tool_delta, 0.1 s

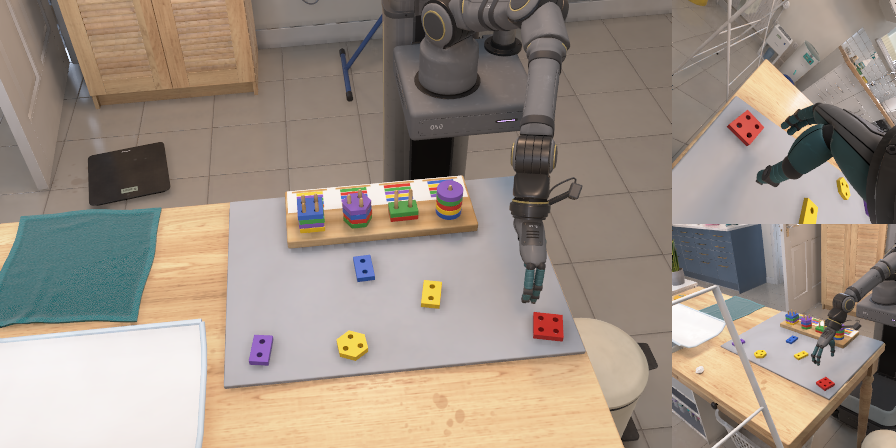R 284 969 822, 0 100 1, -13 1 -99, 66, tips 12 0 105, 18 78 105, 3 79 105. Base. Camera 1813, -4 70 71, 100 5 0

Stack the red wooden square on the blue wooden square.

R531528529500501504499t500500500i500501500m500500500 B500500500
